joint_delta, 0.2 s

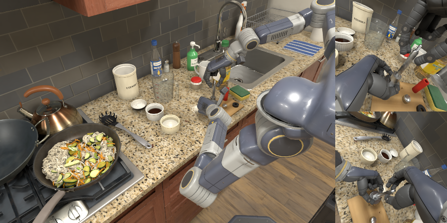R joints 44 100 -102 103 82 -42 27, 503 -94 177, 0 0 -100, 78 62 0, 17, tips 15 31 124, 24 62 125, 6 63 125, -10 40 66, -21 39 58. L joints 36 33 -95 94 -13 -34 122, 504 -93 79, 23 -84 -49, -97 -26 -1, 16, tips 18 -25 124, 16 -68 125, 6 -44 69, -10 -41 61, -22 -40 56. Torso joints 696. Base. Camera -38 622 759, 60 -48 -64, -66 -75 -4

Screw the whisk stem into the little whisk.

R514445550442657463180501t500500500i500500500m500500500r500500500l500500501 L495504503499507494499499t497499499i499499500m500500502r500501502l500500501 T496 B500500500
